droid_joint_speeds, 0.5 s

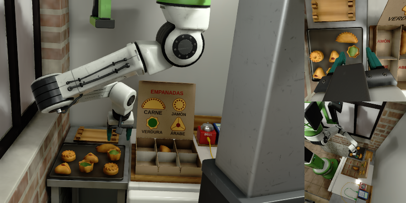R joints -81 67 115 121 -40 -64 -45, 704 62 105, 41 -5 -91, -12 -99 0, 65. Torso joints 600. Base. Camera -514 373 696, 89 -32 -33, -32 -95 7

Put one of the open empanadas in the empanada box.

[-0.03, -0.03, 0.06, -0.11, 0.02, 0.10, 0.05, 0.30, 0.000, 0.000, 0.000, 0.000]
